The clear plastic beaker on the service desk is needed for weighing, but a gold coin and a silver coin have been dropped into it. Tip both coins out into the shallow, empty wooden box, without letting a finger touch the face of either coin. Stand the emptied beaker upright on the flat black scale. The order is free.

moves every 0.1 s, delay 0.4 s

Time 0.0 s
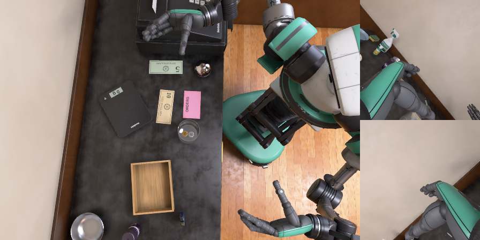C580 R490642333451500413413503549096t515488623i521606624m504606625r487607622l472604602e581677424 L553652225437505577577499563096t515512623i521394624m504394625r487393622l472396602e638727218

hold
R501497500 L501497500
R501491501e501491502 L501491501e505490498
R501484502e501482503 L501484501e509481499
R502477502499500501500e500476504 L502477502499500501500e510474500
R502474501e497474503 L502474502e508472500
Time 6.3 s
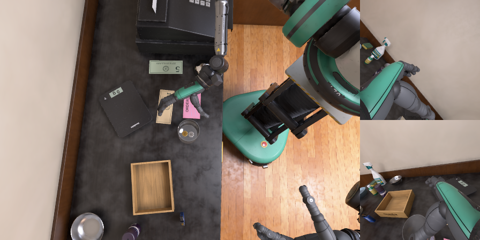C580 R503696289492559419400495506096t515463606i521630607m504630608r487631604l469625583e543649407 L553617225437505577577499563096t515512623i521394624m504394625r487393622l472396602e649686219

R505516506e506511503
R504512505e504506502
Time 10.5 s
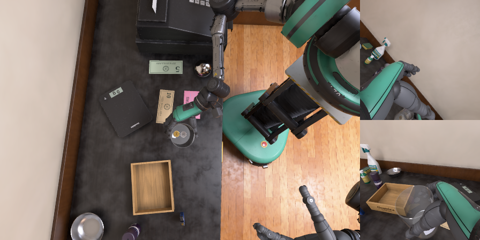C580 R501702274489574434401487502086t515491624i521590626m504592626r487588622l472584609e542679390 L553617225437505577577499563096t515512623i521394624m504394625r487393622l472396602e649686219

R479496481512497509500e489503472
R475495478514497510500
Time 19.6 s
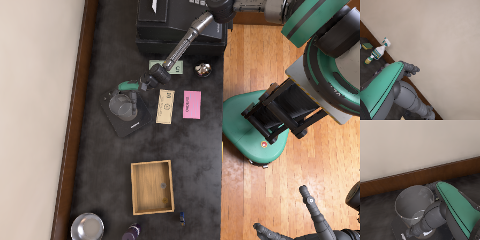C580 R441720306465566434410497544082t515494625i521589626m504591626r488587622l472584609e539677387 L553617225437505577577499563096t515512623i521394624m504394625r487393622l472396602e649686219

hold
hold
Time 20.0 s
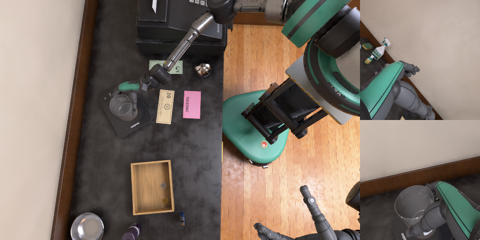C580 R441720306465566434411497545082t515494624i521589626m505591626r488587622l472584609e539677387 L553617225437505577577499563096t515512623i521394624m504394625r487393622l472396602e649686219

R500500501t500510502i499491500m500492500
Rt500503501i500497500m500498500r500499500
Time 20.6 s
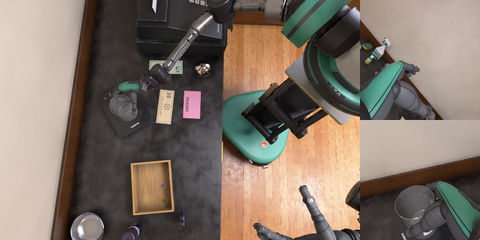C580 R441720306465566434411497545082t515493624i521589626m505591626r488587622l472584609e539677387 L553617225437505577577499563096t515512623i521394624m504394625r487393622l472396602e649686219

Rt500496499i500508501m500508500r500508500l501504500
R500499500t499488494i500518497m500517498r500515499l500512496
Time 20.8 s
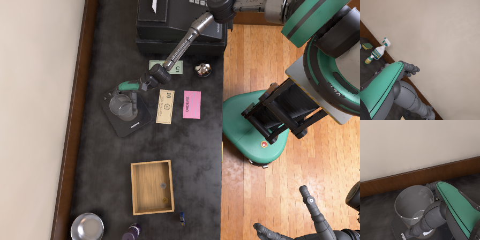C580 R441720306465566434411497545088t515490624i521591626m504592626r488588622l472585609e539677387 L553617225437505577577499563096t515512623i521394624m504394625r487393622l472396602e649686219

R501497501t500485492i500521493m500520495r500521496l500521489
R502494504t503481487i499523488m500519491r500519494l499524485
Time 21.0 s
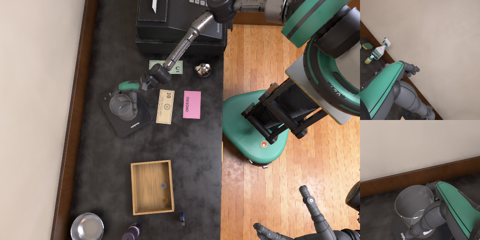C580 R441720306465566434411497545089t515489624i521592626m504593626r488589622l472587609e539677388 L553617225437505577577499563096t515512623i521394624m504394625r487393622l472396602e649686219

R504489509t498488491i500518488m500512492r500518491
R507483515t497495497i500512492
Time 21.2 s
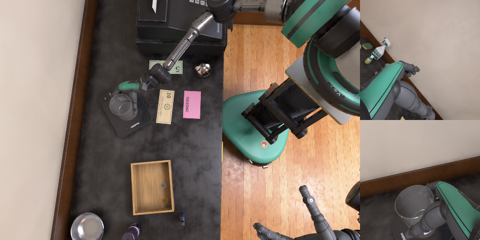C580 R441720306465566434411497545091t515489624i521595626m504596626r488592622l472589609e539677388 L553617225437505577577499563096t515512623i521394624m504394625r487393622l472396602e649686219

R510476520t498502502i500503496m500503498l500505496
R512471524t501504502i500497500l500502498
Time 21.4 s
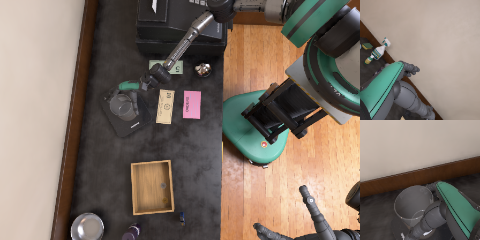C580 R441720306465566434411497545096t515479619i521608623m504609624r488604621l473598606e539677388 L553617225437505577577499563096t515512623i521394624m504394625r487393622l472396602e649686219

R512470525t501503501
R512473524t501502500i500498501
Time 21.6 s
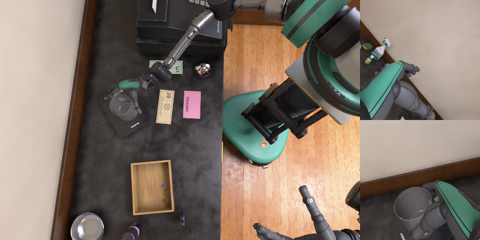C580 R442718308465566434411497545096t516469612i521620617m504618618r488615616l472613596e539675390 L553617225437505577577499563096t515512623i521394624m504394625r487393622l472396602e649686219

R509480517
R505487510
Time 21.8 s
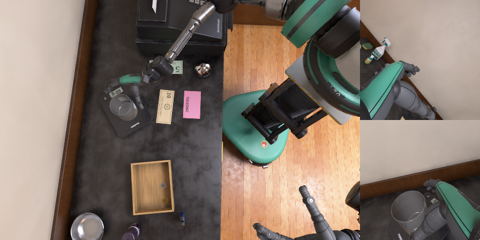C580 R445711313464566434411497545096t514470613i521624613m504621616r488622612l472617593e540666399 L553617225437505577577499563096t515512623i521394624m504394625r487393622l472396602e648686219

R502494505
hold
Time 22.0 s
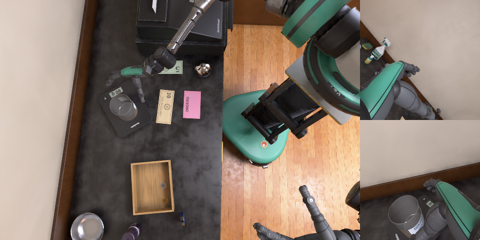C580 R447705319464566434411497545096t515472614i521621614m504621616r488622612l472617593e541657404 L553617225437505577577499563096t515512623i521394624m504394625r487393622l472396602e649686219

R500499500
hold
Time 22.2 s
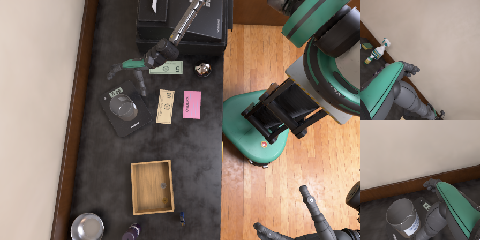C580 R449702321464566434411497545096t515474615i521621614m504621616r488622612l472617593e542653405 L553617225437505577577499563096t515512623i521394624m504394625r487393622l472396602e648686219

hold
hold
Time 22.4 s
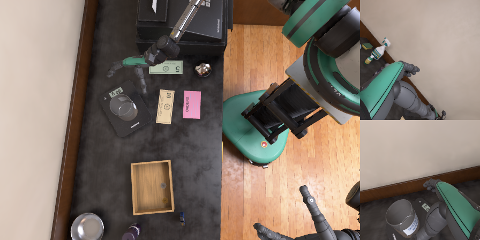C580 R450701322465566434411497545096t514474614i521621615m504621616r488622612l472617593e542650406 L553617225437505577577499563096t515512623i521394624m504394625r487393622l472396602e649686219

R500500500
hold
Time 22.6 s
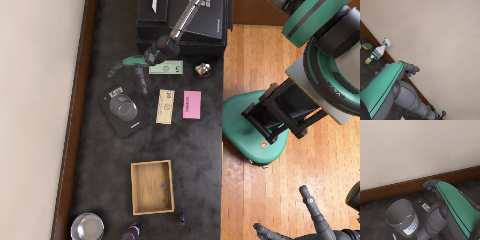C580 R450701322465566434410497544096t514474614i521621615m504621616r488622612l472617593e542650406 L553617225437505577577499563096t515512623i521394624m504394625r487393622l472396602e649686219

hold
hold
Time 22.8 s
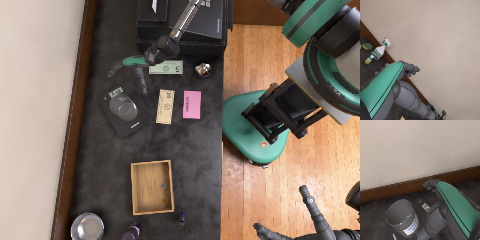C580 R450701322465566434410497544096t514474614i521621615m504621616r488622612l472617593e542650406 L553617225437505577577499563096t515512623i521394624m504394625r487393622l472396602e648686219

hold
hold
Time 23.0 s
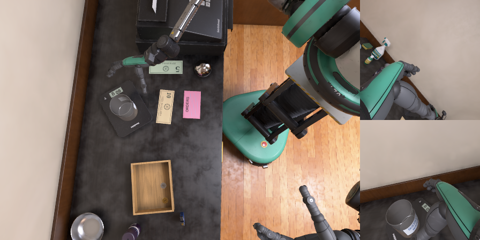C580 R450701322465566434410497544096t514474614i521621615m504621616r488622612l472617593e542650406 L553617225437505577577499563096t515512623i521394624m504394625r487393622l472396602e648686219

hold
hold
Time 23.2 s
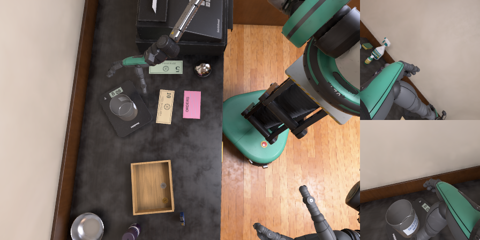C580 R449701322465566434410497544096t514474614i521621615m504621616r488622612l472617593e542650406 L553617225437505577577499563096t515512623i521394624m504394625r487393622l472396602e649686219

done
